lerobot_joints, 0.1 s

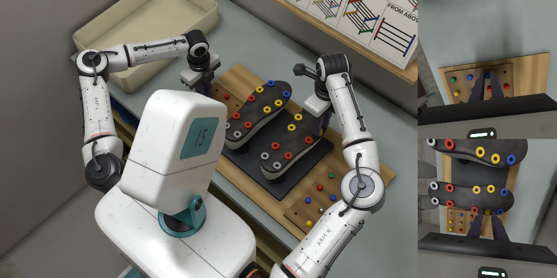R joints 108 7 -96 57 107 -96 -35, 549 -38 191, 0 0 -100, 100 -6 0, 25. L joints 105 57 -113 88 98 -79 -65, 499 365 45, 0 0 -100, 100 -6 0, 16. Torso joints 293. Base. Camera -129 -357 1344, 34 40 -85, 66 -75 -8
{"right_j1.pos": 107.9, "right_j2.pos": 6.6, "right_j3.pos": -95.9, "right_j4.pos": 57.4, "right_j5.pos": 107.1, "right_j6.pos": -96.2, "right_j7.pos": -35.5, "right_grip.pos": 19, "left_j1.pos": 104.5, "left_j2.pos": 56.9, "left_j3.pos": -113.3, "left_j4.pos": 88.2, "left_j5.pos": 98.5, "left_j6.pos": -79.2, "left_j7.pos": -64.5, "left_grip.pos": 12, "t1.pos": 293.0, "forward.pos": 0.0, "left.pos": 0.0, "turn_left.pos": 0.0}

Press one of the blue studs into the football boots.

{"right_j1.pos": 109.3, "right_j2.pos": 7.2, "right_j3.pos": -94.9, "right_j4.pos": 57.7, "right_j5.pos": 107.6, "right_j6.pos": -98.0, "right_j7.pos": -35.3, "right_grip.pos": 19, "left_j1.pos": 106.5, "left_j2.pos": 57.1, "left_j3.pos": -111.9, "left_j4.pos": 88.2, "left_j5.pos": 99.3, "left_j6.pos": -82.3, "left_j7.pos": -64.7, "left_grip.pos": 0, "t1.pos": 293.1, "forward.pos": -0.2, "left.pos": -0.1, "turn_left.pos": 0.0}
